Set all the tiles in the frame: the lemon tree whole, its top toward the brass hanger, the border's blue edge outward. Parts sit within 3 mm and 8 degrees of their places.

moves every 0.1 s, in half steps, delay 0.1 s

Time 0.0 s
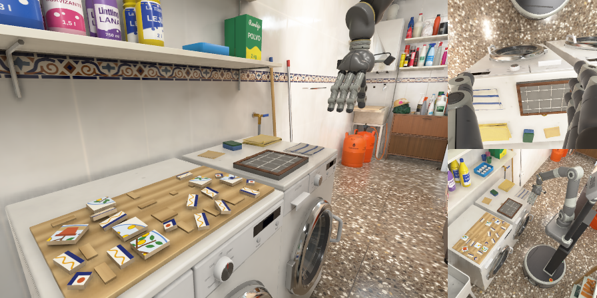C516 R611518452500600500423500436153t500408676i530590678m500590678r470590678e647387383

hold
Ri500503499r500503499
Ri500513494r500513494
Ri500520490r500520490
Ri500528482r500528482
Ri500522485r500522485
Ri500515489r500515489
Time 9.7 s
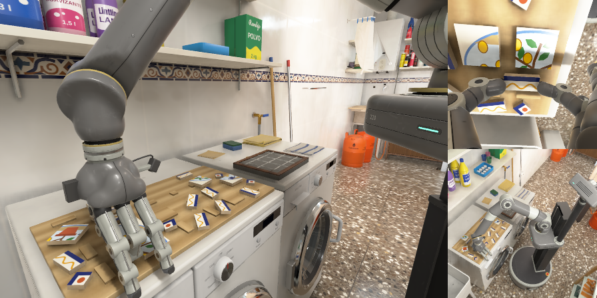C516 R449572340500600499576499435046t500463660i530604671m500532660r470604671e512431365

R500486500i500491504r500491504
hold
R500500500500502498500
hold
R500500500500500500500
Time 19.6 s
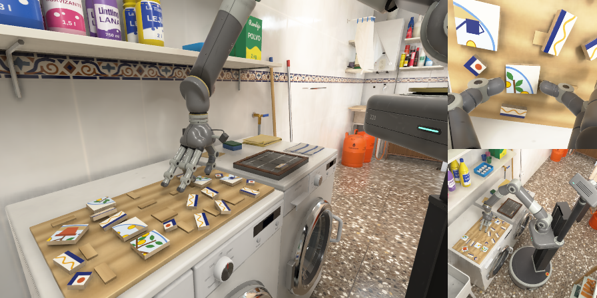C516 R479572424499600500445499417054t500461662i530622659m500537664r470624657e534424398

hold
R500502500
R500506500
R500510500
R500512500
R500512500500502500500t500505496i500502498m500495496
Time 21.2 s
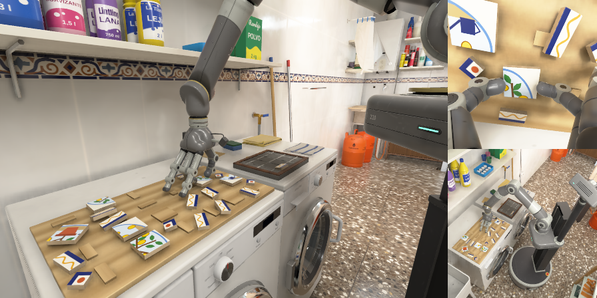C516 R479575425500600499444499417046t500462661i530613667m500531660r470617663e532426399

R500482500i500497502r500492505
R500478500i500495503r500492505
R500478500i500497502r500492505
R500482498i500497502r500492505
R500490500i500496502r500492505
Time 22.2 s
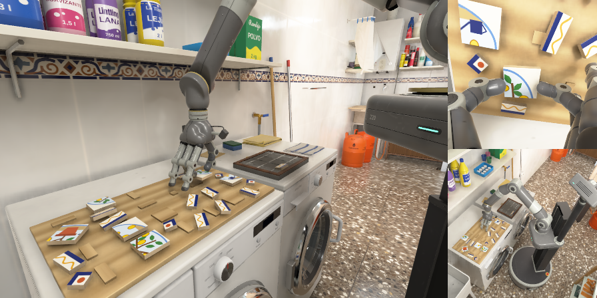C516 R479569424500600499444499417046t500463660i530603673m500532661r470596676e535423398

R522482518500518500500i500495502
R538482530500532500500
R549484543500544500500i500495502
R561486554500554500500
R568490558500560498500
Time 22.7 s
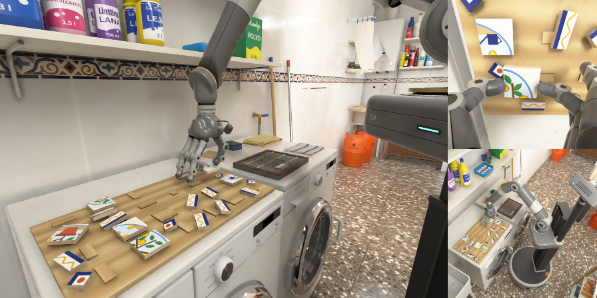C516 R486565431499600500427499432046t500463660i530597675m500532661r470595676e539419398

R572492561499564498500
R572494561499564498500
R572498561500562498500
R570500560500562498500
R570502560500562498500e511504515
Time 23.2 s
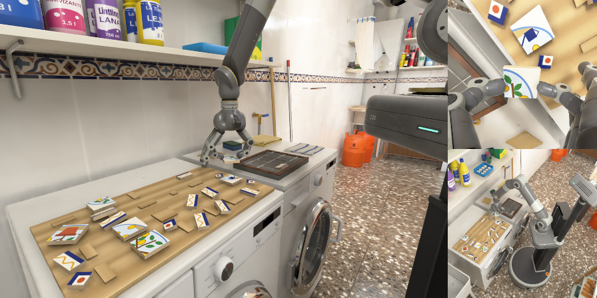C516 R506564448500600499401500486046t500463660i530595676m500532661r470595676e545417402

R572504561500562498500e510508517
R570508560500562500500e513512522
R568508558500560500500
R560508550500552498500
R546508538500540498500
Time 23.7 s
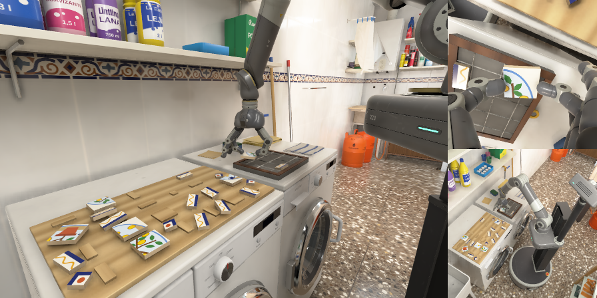C516 R525565464501600499410501544046t500463660i530595676m500532661r470595676e549419408

R533510527500528500500
R522510520502520500500
R514514512502512500500
R505516503
R500516500
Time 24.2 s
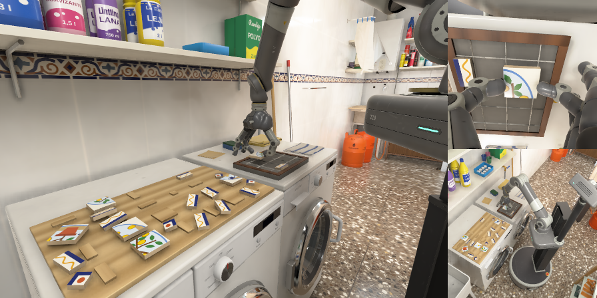C516 R534569472501600499425501566046t500463660i530595676m500532661r470595676e550424412

R500510500500500500500
R500504500
hold
hold
R500504498502500500500
R499508496501500502500
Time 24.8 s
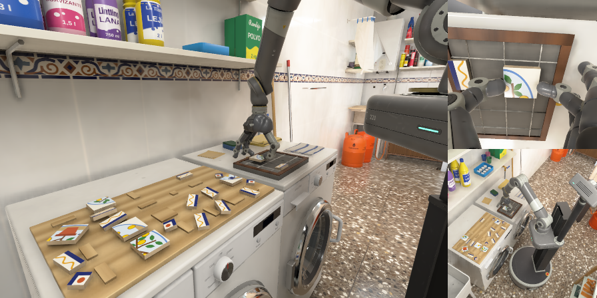C516 R534571472501600499425501567046t500463660i530595676m500532661r470595676e550425413

R499512496501500502500
R502514499
R502512500i500499501m500490497
R500508500
hold
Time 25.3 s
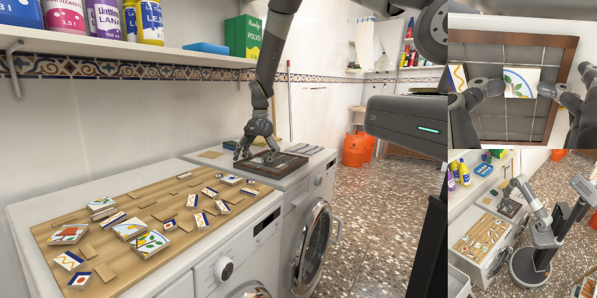C516 R534574471499600500425500567046t500463659i530595676m500532661r470595676e550426414

R500500500
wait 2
R500500500t500504499m500495499
Rt500499500m500499500
Rt500499502m500502500
Rt500497504m500503500
Rt500499502i500504498m500504501r500504498
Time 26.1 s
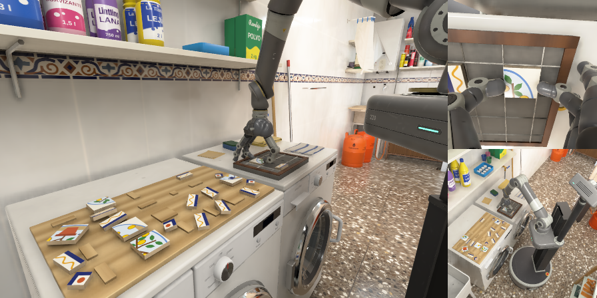C516 R534574471499600500425499567047t500463659i530595677m500532661r470595676e550426414

Rt500500499i500513493r500512494
R500496500r500512494
R500488500t500501499
R497478495t500501499i500510494r500510493
R491470485500502500500i500513491r500513491
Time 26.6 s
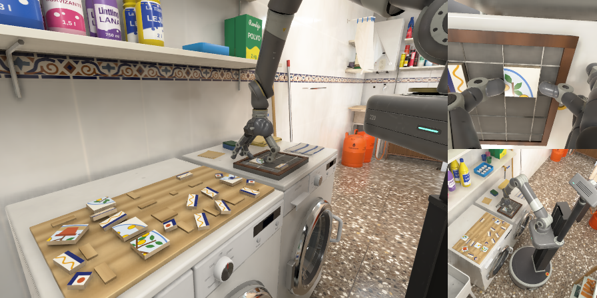C516 R534573471499600500425500567051t500462660i530606670m500536662r470606671e550425414

R481470469500504498500t500508498i500516488m500492498r500517487
R466472446502506499500t500501500m500498500r500512491
R451478424503508497500t500502499i500504497m500496498r500503497
R441482405505510495500t500504499i500503498m500496499r500502498
R433488395505512495500t500508499m500493499
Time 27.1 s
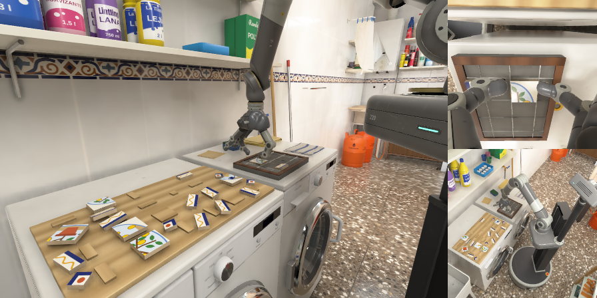C516 R526566460500600502429499570044t500465659i530623658m500532661r470623659e546417403

R430492390503512495500
R432494391503512495500t500501499m500499499
R432494393503512495500t500502498i500499500m500496498r500502498
R432496393503512495500t500501500i500502498m500498500r500503497
R432498393504510493500t500500499i500502498m500497500
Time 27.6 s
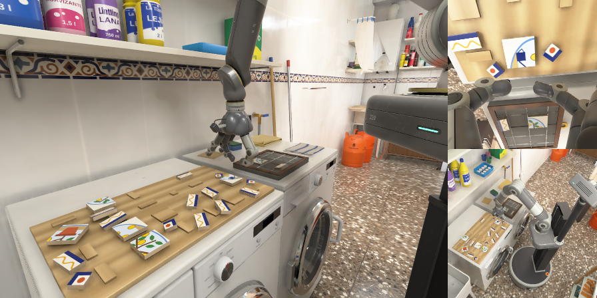C516 R508563430505600506438498578032t500471658i530622659m500526660r470622660e532412379

R432502391504510493500t500502499i500501499m500494498r500500499
R432502393503512495500t500501500i500504497m500499500r500504497
R432504393503512495500t500503500i500502498m500496499r500502498
R432506393503512495500t500501501i500505496m500503502r500508493
R432508393503512495500r500505496
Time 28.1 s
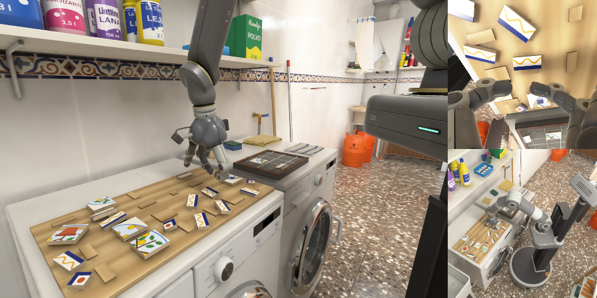C516 R489563401511599509447498585025t500473657i530622659m500521659r470620661e522415352

R432510393503510495500
R438512400503510495500
R445514412503510497500i500502498
R456518429501508496500
R467524449500504498500
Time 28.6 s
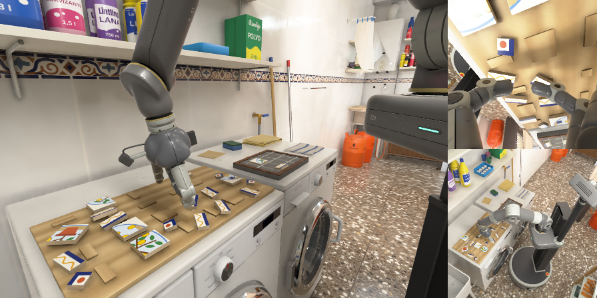C516 R471567371518598511457497590027t500474658i530623659m500524660r470624657e515427329

R478528466500502500500
R486526480500502500500
R494518490
R499508496
hold
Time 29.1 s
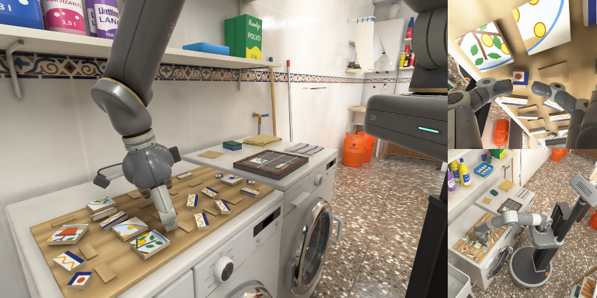C516 R466573364519597511459497591027t500474658i530623659m500524660r470624657e512432326

hold
R500500502
hold
hold
hold
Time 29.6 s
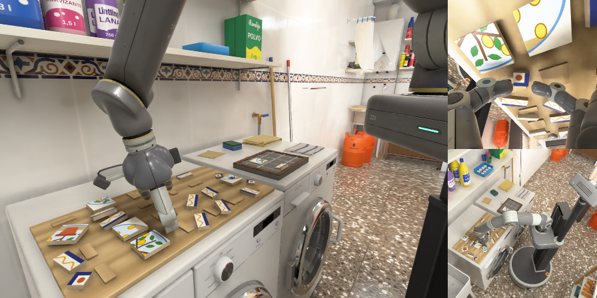C516 R466573364519598511459498591027t500474658i530623659m500524660r470624657e512432326

R500500502
hold
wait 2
R502504499
R502508499500500502500
R502512500499500504500
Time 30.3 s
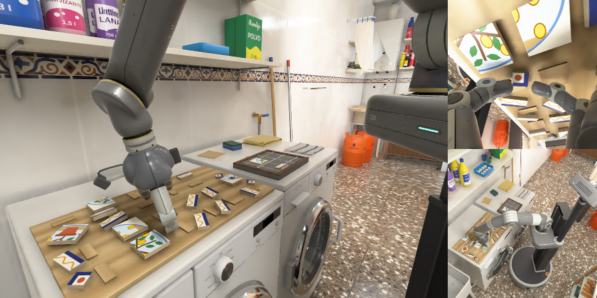C516 R466573364519598511459498591027t500474658i530623659m500524660r470625657e512432326

R501512502t500504500i500502498m500496500
R502508500t500505500m500495500
R500504500t500505500m500495500
R500502500t500504500i500502498m500495500
R500502500t500499499m500499499
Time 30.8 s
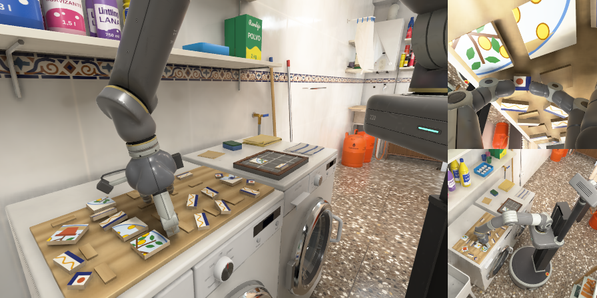C516 R467576364517598511459497591020t500478658i530622659m500520661r470625657e511433327

Rt500501498i500501499m500495497r500498502
Rt500503497i500497502m500491495r500494505
Rt500505497i500493505m500490495r500493506
R500498500i500492506r500492506
R500494500t500506497i500495504r500492506
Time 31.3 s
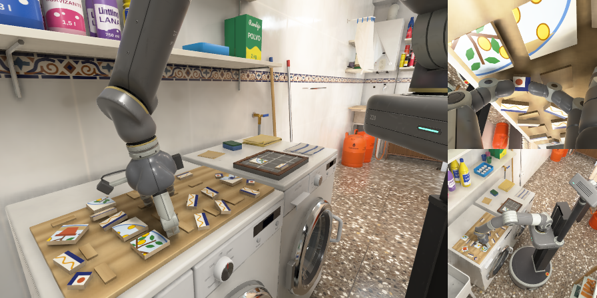C516 R467576364517598511459497591020t500477658i530613667m500519660r470619662e511433327

R500490500i500498501r500492506
R500484500i500499500r500492505
R500480500r500492505
R500478500i500495503r500492505
R502480500i500493504r500492505
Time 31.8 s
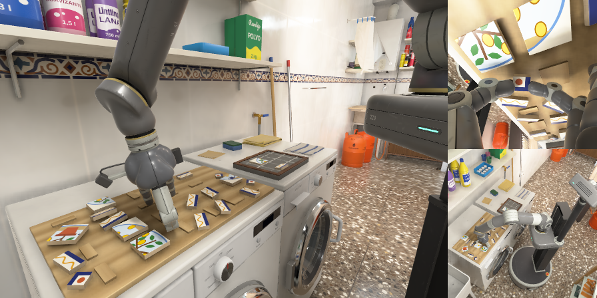C516 R467572364517598511459497591019t500477658i530607670m500519660r470606671e513430327

R502488500i500493504r500493504
R500496500
Ri500496502
Rr500498501
hold
Ri500497501r500498501
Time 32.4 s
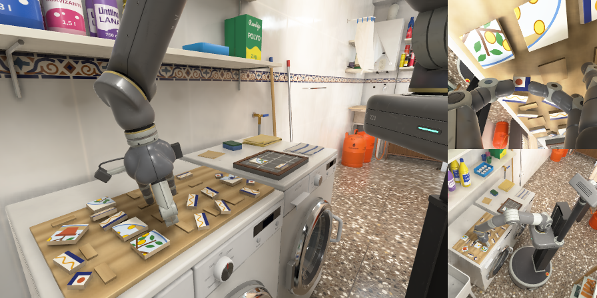C516 R467570364517598511459497591019t500477658i530599675m500519660r470599675e514429326

hold
hold
R502500499i500498501r500499500
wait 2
Rr500498501
R503494505500504500500
R510484511500510500500
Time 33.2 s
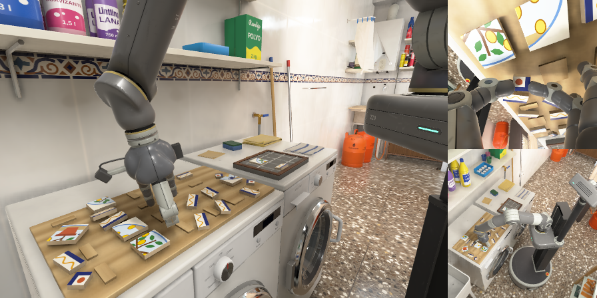C516 R467570364517598511459497591019t500477658i530595677m500519660r470596676e514429326

R521478524500522502500
R534478537499534504500
R549482551499546504500
R559486562497558503500e509480531
R564490567499564504500e508482535
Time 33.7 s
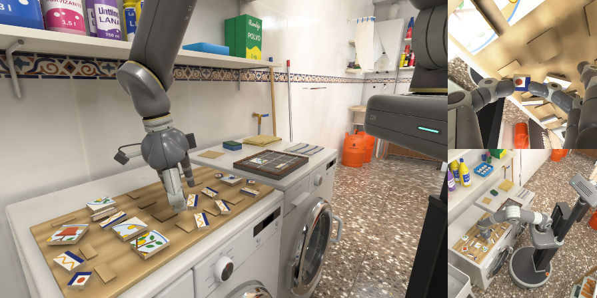C516 R476565373517598505490497599019t500477658i530595677m500519660r470595677e517422332

R566492568499564504500e509480539
R566492568501562504500
R567494570501562504500
R566494568501564504500
R566496568503564503500
